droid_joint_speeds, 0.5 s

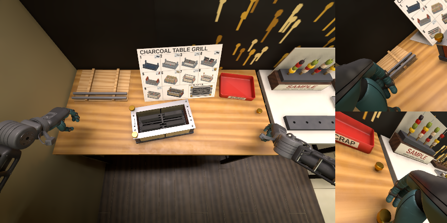R joints 25 76 -70 100 14 -46 101, 438 -502 45, 2 -1 -100, 82 -58 3, 38, tips 15 20 125, 24 74 125, 6 73 126, -10 40 66. L joints -25 54 15 120 50 -57 8, 436 411 193, 0 0 -100, -99 16 0, 24, tips 15 -27 124, 24 -67 125, 6 -66 125, -10 -40 66. Torso joints 725. Base. Head 1 66. Camera 219 1 825, 40 0 -91, 1 -100 0

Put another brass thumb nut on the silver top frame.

[-0.03, -0.10, 0.01, -0.10, -0.04, -0.04, 0.08, 0.60, 0.000, 0.000, 0.000, 0.000, 0.000, 0.000, 0.000, 0.000, 0.000, 0.000, 0.000, 0.000, 0.00, 0.00, 0.00, 0.00, 0.00, 0.00, 0.00, 0.75, 0.000, 0.000, 0.000, 0.000, 0.000, 0.000, 0.000, 0.000, 0.000, 0.000, 0.000, 0.000, 0.000, 0.000, 0.000, 0.000, 0.00, 0.00]
